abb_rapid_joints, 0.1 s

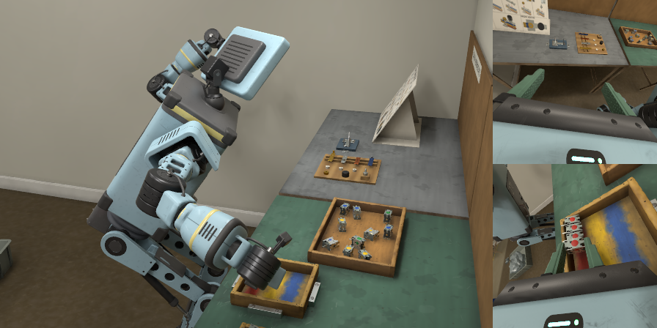R joints 63 104 -52 67 -24 107 -97, 303 -604 61, 0 82 -57, 89 -27 -38, 35. L joints 123 132 -47 111 -36 83 -34, 253 513 302, 72 -41 -56, -50 -86 -1, 110. Torso joints 279. Base. Camera 307 -1694 791, -3 92 -38, 100 3 -1
T_ROB_R: MoveAbsJ [63.3,104.0,-52.2,67.4,-24.2,106.9,-96.8], vmax, fine, tool0;
T_ROB_R: g_MoveTo 34.9;
T_ROB_L: MoveAbsJ [123.0,131.6,-46.7,110.9,-36.0,82.7,-34.0], vmax, fine, tool0;
T_ROB_L: g_MoveTo 110.0;
Set_torso [279.3];
Set_base [0.0,0.0,0.0];

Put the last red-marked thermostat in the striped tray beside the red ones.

T_ROB_R: MoveAbsJ [63.2,104.6,-55.3,69.2,-23.4,104.5,-99.0], vmax, fine, tool0;
T_ROB_R: g_MoveTo 25.1;
Set_base [-0.1,0.0,0.0];
